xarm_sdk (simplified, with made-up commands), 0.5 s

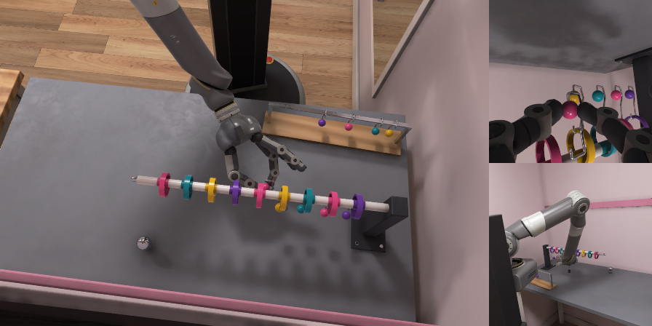R 670 -89 929, 85 29 -44, -27 96 11, 14, tips 0 -20 175, 30 95 176, 0 17 178, -30 97 176. Base. Camera 957 -191 1784, -37 7 -92, 20 98 0
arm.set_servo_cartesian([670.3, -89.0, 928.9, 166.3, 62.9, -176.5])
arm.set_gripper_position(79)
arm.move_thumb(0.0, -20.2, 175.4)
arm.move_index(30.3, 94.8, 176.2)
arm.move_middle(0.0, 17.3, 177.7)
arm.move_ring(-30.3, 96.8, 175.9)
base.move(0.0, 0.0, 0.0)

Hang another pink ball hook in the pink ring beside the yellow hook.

arm.set_servo_cartesian([674.5, -88.0, 927.1, 161.1, 63.8, -183.1])
arm.set_gripper_position(0)
arm.move_thumb(0.0, -16.2, 174.4)
arm.move_index(30.3, 96.8, 175.2)
arm.move_middle(0.0, 10.3, 175.7)
arm.move_ring(-30.3, 96.4, 175.0)
base.move(-0.2, 0.0, 0.0)
